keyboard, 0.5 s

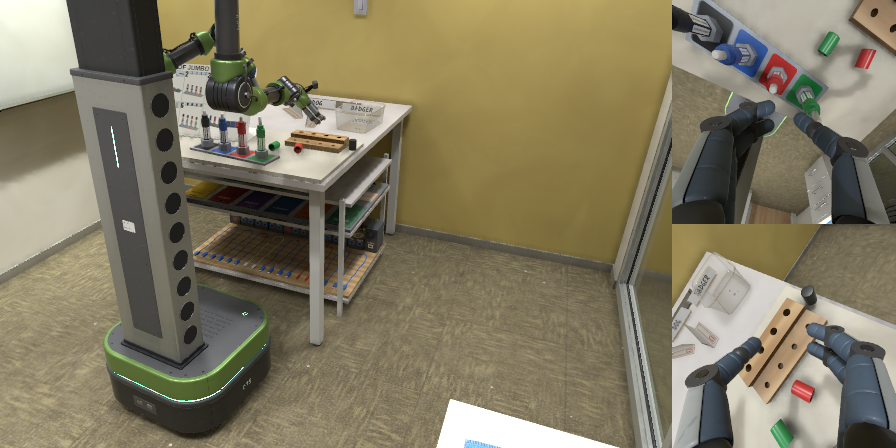R -61 521 1946, 55 66 51, 34 38 -86, 50, tips 0 -34 146, 12 33 147, -12 33 147. L -317 464 1877, -1 100 0, 100 1 0, 20, tips 0 20 146, 12 -18 147, -12 -18 147. Base. Camera 1437, 1 45 89, 100 -2 0

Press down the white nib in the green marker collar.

R> d70 f33 w23 k9 e9 j16 x1 L> d32 f21 s18 e3
